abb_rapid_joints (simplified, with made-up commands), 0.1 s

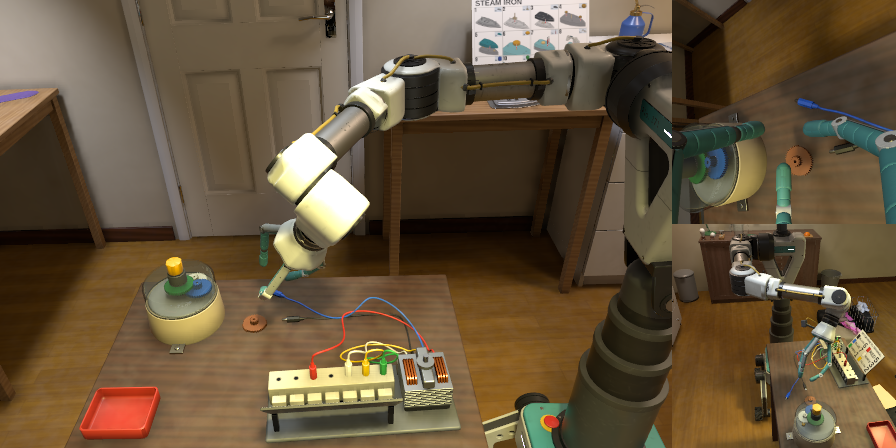R joints 94 2 -90 69 -128 104 108, 683 19 100, 43 -46 -77, -54 56 -63, 44, tips 0 -28 200, 24 14 199, -25 14 199. Torso joints 289. Camera 506 773 719, 6 -83 -56, -100 -5 -4
MoveAbsJ [94.0,1.8,-89.9,68.7,-128.0,104.3,108.4], v10, fine, tool0;
g_MoveTo 43.7;
Set_thumb [0.0,-28.3,199.6];
Set_index [24.3,14.0,199.3];
Set_middle [-24.7,14.0,199.2];
Set_torso [288.6];

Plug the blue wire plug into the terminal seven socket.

MoveAbsJ [93.2,7.0,-91.8,78.3,-129.1,102.7,109.2], v400, fine, tool0;
g_MoveTo 45.9;
Set_thumb [0.0,-29.2,199.6];
Set_index [25.2,14.9,199.2];
Set_middle [-25.7,14.9,199.2];
